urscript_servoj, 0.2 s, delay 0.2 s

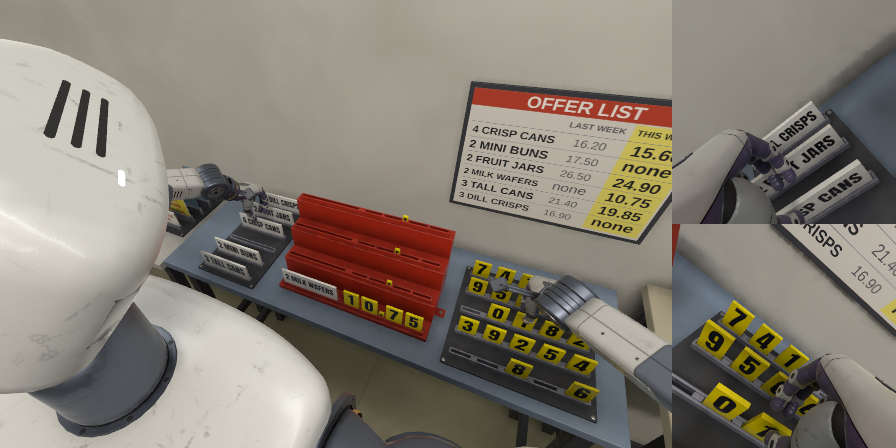R joints 71 65 -97 99 -137 40 -121, 582 -350 875, 4 0 -100, 100 0 4, 18, tips 15 30 124, 24 63 126, 6 63 125, -10 40 66, -21 39 59. L joints 80 63 -105 83 62 -31 39, 631 414 887, 4 0 -100, -100 1 -4, 26, tips 15 -27 124, 24 -68 125, 6 -68 125, -10 -40 66, -21 -39 60. Torso joints 744. Base. Camera 25 -206 1571, 64 37 -67, 44 -90 -8
servoj([1.2476, 1.1376, -1.6928, 1.7257, -2.3984, 0.7066, -2.1206]) # right
rq_move(206) # right
set_thumb([0.015, 0.030, 0.124]) # right
set_index([0.024, 0.063, 0.126]) # right
set_middle([0.006, 0.063, 0.125]) # right
set_ring([-0.010, 0.040, 0.066]) # right
set_little([-0.021, 0.039, 0.059]) # right
servoj([1.3947, 1.0918, -1.8260, 1.4488, 1.0849, -0.5494, 0.6783]) # left
rq_move(186) # left
set_thumb([0.015, -0.027, 0.124]) # left
set_index([0.024, -0.068, 0.125]) # left
set_middle([0.006, -0.068, 0.125]) # left
set_ring([-0.010, -0.040, 0.066]) # left
set_little([-0.021, -0.039, 0.060]) # left
set_torso([0.744])
set_base([0.000, 0.000, 0.0000])

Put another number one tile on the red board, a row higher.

servoj([1.2207, 1.1247, -1.6940, 1.7051, -2.4287, 0.6850, -2.0989]) # right
rq_move(240) # right
set_thumb([0.015, 0.036, 0.124]) # right
set_index([0.024, 0.053, 0.126]) # right
set_middle([0.006, 0.056, 0.125]) # right
set_ring([-0.010, 0.041, 0.065]) # right
servoj([1.3947, 1.0924, -1.8259, 1.4496, 1.0842, -0.5496, 0.6791]) # left
rq_move(185) # left
set_thumb([0.015, -0.026, 0.124]) # left
set_ring([-0.010, -0.040, 0.065]) # left
